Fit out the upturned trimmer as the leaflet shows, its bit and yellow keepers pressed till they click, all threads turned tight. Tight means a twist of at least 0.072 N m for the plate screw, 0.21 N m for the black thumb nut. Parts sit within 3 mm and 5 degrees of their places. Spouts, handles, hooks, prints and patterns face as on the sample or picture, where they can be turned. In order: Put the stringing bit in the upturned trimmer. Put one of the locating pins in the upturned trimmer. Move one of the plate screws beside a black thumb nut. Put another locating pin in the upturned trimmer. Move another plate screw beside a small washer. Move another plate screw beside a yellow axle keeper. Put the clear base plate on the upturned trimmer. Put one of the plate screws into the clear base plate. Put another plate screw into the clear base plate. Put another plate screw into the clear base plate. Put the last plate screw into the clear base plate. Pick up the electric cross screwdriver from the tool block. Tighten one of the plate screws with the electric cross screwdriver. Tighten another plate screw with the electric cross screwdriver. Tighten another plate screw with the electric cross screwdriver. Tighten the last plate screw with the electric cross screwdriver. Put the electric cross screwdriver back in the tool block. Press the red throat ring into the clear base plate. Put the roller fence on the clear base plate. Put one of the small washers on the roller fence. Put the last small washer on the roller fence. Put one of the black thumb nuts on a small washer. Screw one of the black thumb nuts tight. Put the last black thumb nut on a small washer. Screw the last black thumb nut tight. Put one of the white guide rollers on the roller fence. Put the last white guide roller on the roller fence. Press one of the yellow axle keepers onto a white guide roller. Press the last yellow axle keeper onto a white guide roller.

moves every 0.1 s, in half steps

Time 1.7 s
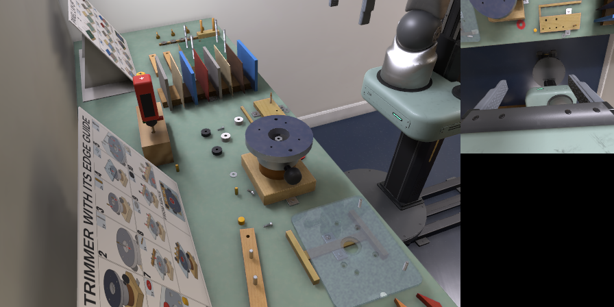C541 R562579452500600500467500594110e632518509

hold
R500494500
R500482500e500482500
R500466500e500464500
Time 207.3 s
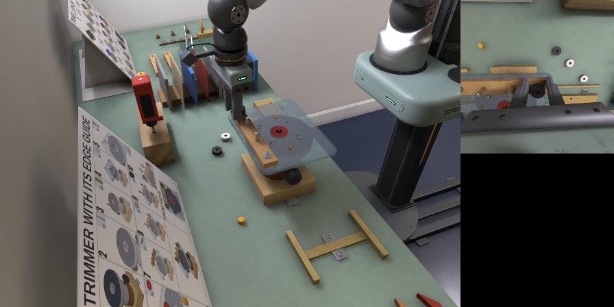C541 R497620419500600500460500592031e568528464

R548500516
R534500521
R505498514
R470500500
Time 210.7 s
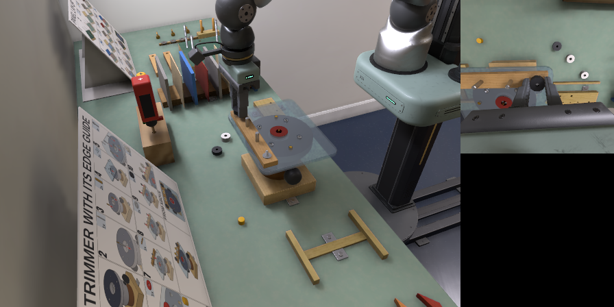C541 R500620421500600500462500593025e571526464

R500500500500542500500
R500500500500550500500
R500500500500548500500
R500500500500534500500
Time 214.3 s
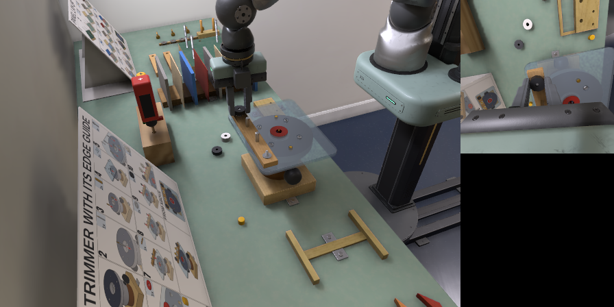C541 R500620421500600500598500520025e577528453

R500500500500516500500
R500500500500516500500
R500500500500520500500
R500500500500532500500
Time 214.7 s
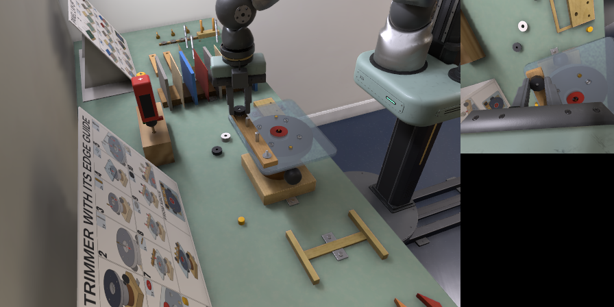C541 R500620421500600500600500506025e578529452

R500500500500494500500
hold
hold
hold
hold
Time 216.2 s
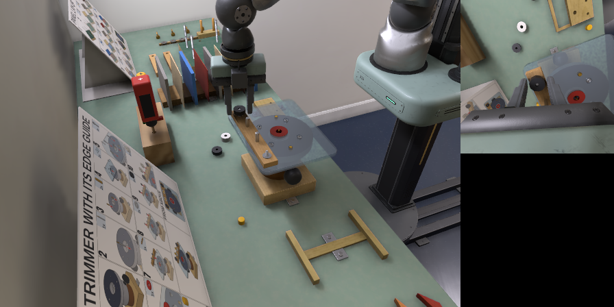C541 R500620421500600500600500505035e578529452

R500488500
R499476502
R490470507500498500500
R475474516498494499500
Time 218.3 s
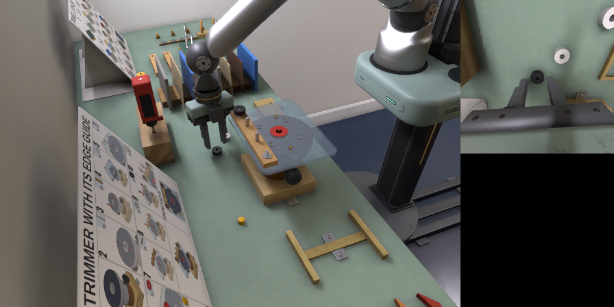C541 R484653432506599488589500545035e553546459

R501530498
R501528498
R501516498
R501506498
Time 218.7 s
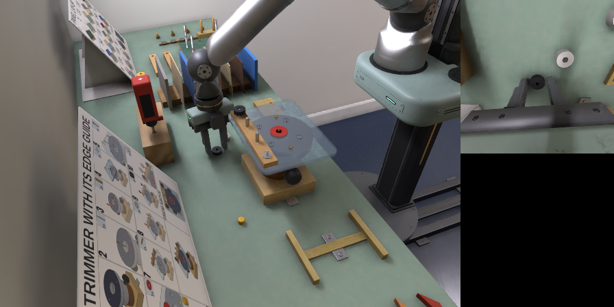C541 R484658432506599488589500545035e552549458

hold
hold
R500500500500500500465
hold
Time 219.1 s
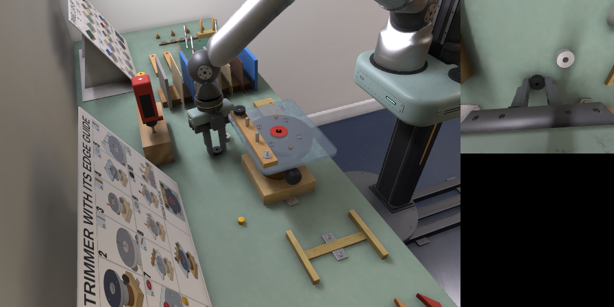C541 R484658431506599488589500545025e552549458

hold
hold
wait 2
R498478503
R495452504500496500500
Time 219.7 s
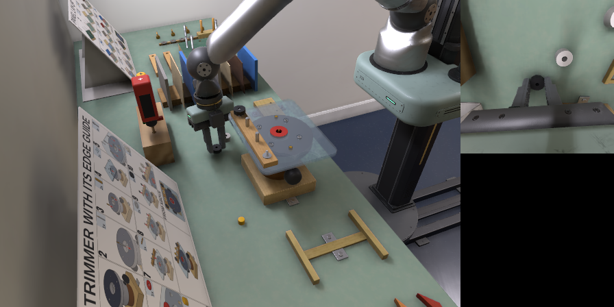C541 R484655432506599488589500546025e552548459

R492428504500486500500
R491414506500478500500
R493406502502470501500
R498406493502466501500
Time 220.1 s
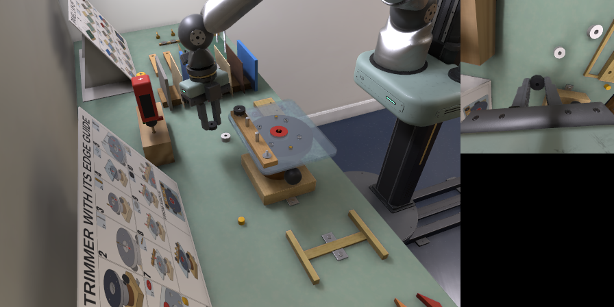C541 R482636432507599490578500562025e556541462

R509412479500466500500
R517418468500466500500
R528428453502464501500
R535442441503464500500
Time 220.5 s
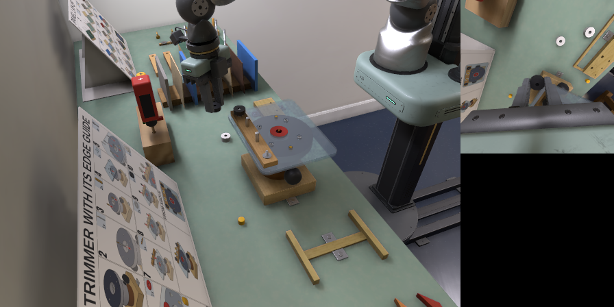C541 R487618424509599493559500581025e561535463

R542454431501466498500
R546466430500466500500
R550476425498464499500
R551484423500466497500
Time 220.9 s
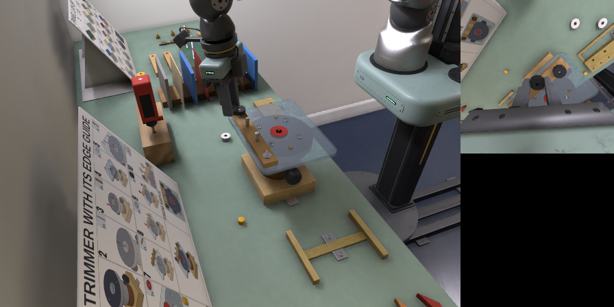C541 R497611408512599496535500594025e565534458

R551492423500466497500
R551496423498466499500
R551498423498470499500
R549504429500474500500
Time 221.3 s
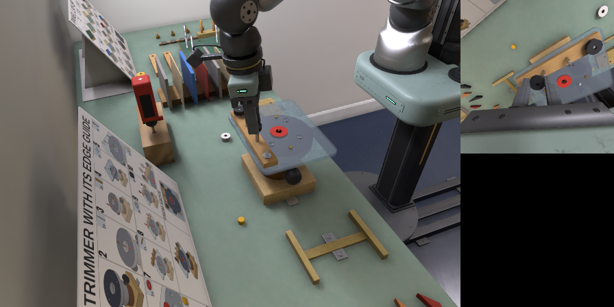C541 R509610390513599498511500599025e568537451

R536516447500484500500
R523522467498494499500
R511520483498498499500
R504514495
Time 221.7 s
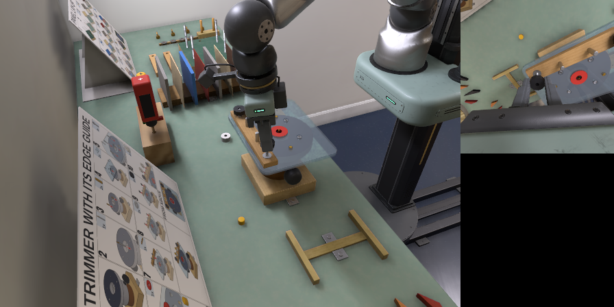C541 R513614384514599499505500600025e569541446

R500508500
hold
hold
R499502502
R499506502501500498500
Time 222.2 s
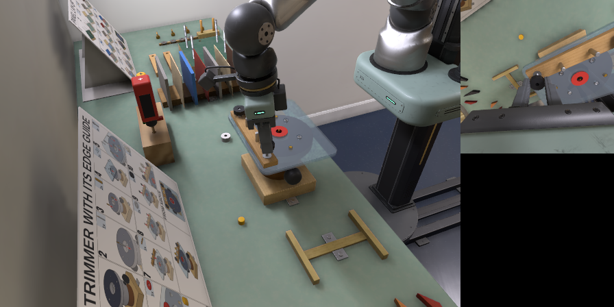C541 R513615384514599499505501600025e569541446

R498510499
R498512499
R500512500
R502510501
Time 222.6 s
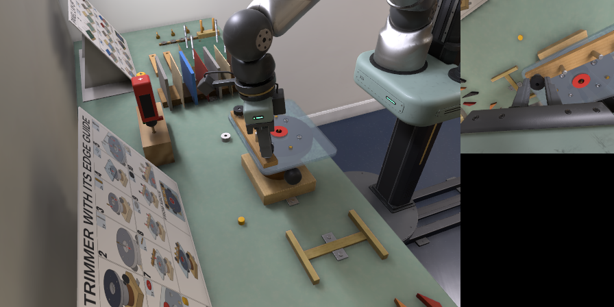C541 R513618384514599499505500600025e569542446

R500506500
R500502500
hold
hold
R500502500500500500510
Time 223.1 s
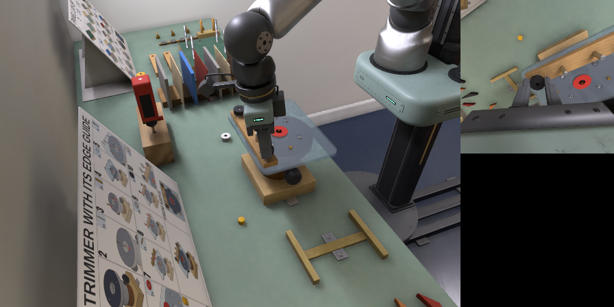C541 R513618384514599499505500600025e569542446

R500502500500500500506
hold
hold
R500498500
hold
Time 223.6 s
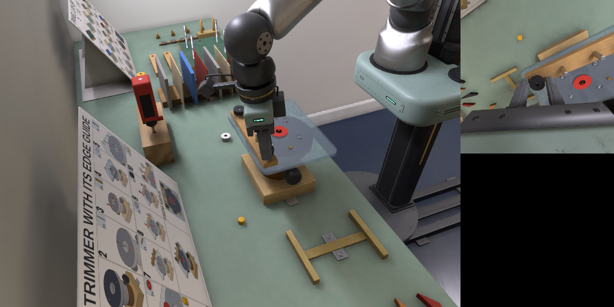C541 R513619384514599499505500600031e569542446

hold
hold
R500500500501500508500
R500500500501500516500
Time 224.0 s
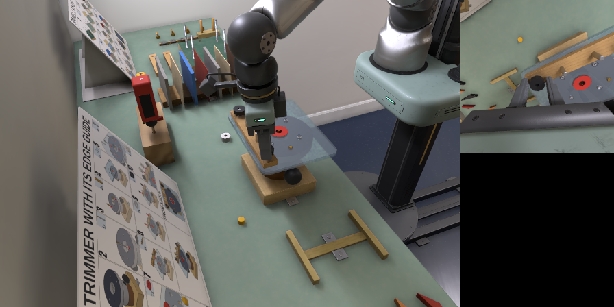C541 R513619384510599500505500600031e570541445

R503500500501500516500
R499502502501500516500e529482495
R499502502500500510500
R501500498501500506500
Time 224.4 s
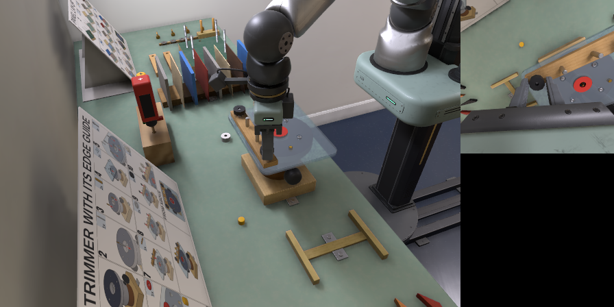C541 R513619384501600500505500600031e575537445

hold
R501502498
hold
hold
R484500501
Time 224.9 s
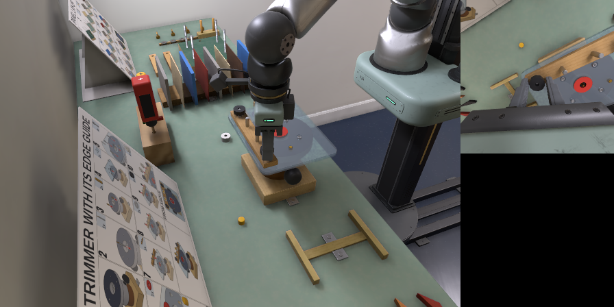C541 R513619384500600500505500600031e576537445

R472500501
R480502497
R499500492
R529500492
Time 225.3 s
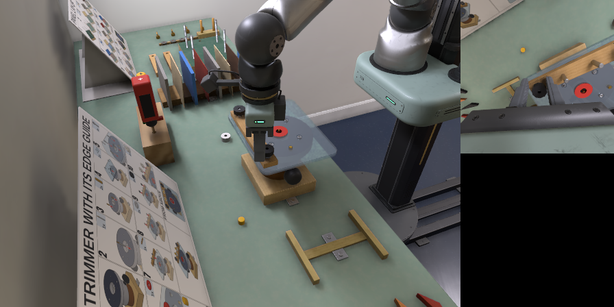C541 R509619383500600500506500600031e573540444

R552500494
R544500501
R513500512
R473500515
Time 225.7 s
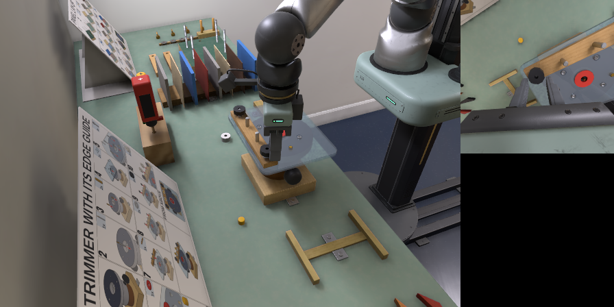C541 R516619384500600500505500600031e578535445

R450500507
R457500497
R488500489
R529500485
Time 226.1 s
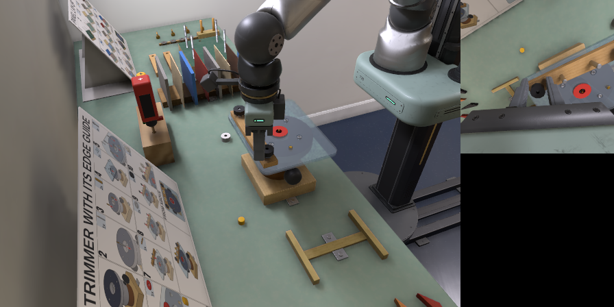C541 R510619384500600500505500600031e573540444

R550502493
R540500503
R512500514
R473500515
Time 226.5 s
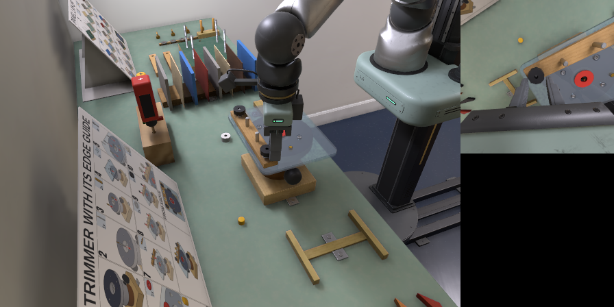C541 R516619384500600500505500600031e578535445

R451500505
R456500499
R486500489
R527500485
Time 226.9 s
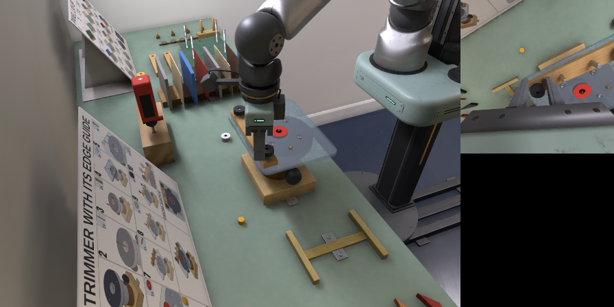C541 R509619384500600500505500600031e573540444

R550502493
R543500503
R513500512
R471500515
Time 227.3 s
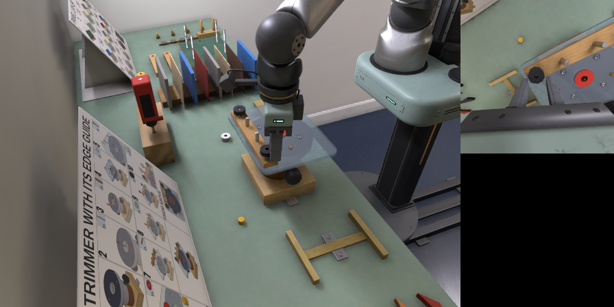C541 R517619384500600500505500600031e578535445

R448500506
R457500497
R487500490
R528500486
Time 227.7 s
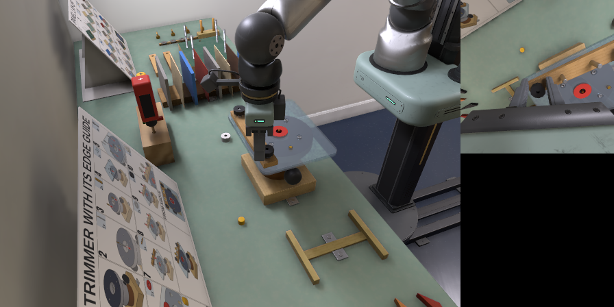C541 R510619384500600500505500600031e573540444

R550500493
R540500503
R513500512
R471500515
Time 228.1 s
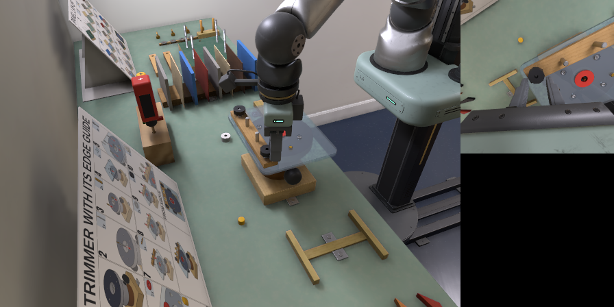C541 R517619384500600500505500600031e578535446

R448500506
R456500499
R487500490
R528500486
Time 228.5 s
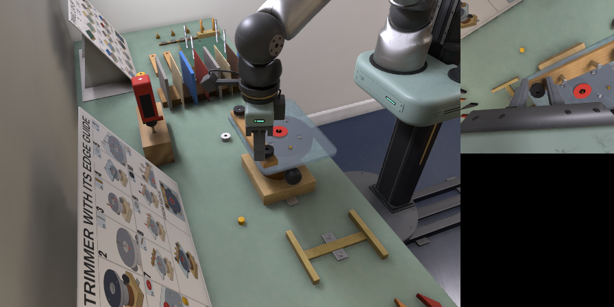C541 R510619384500600500505500600031e573540444

R550502493
R540500503
R513500512
R471500515
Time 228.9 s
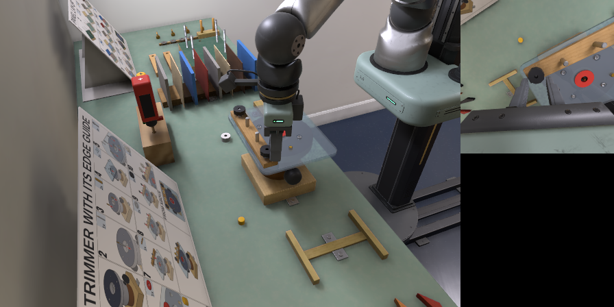C541 R517620384500600500505500600031e578535446

R448500506
R456500499
R487500490
R528500486
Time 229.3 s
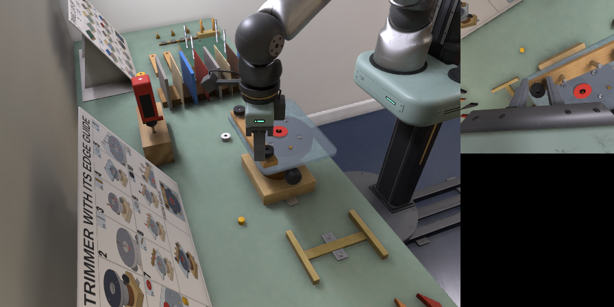C541 R510619384500600500505500600031e573540444

R550502493
R540500503
R510500513
R471500515
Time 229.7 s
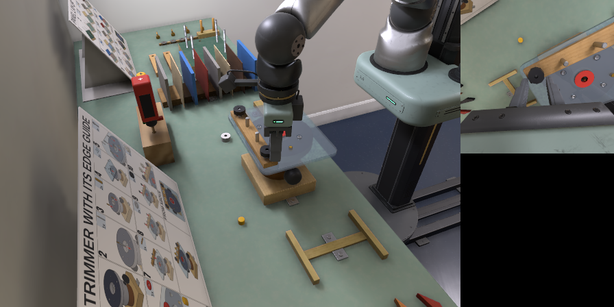C541 R516620384500600500505500600031e578535446

R450500507
R456500499
R486500489
R528500486
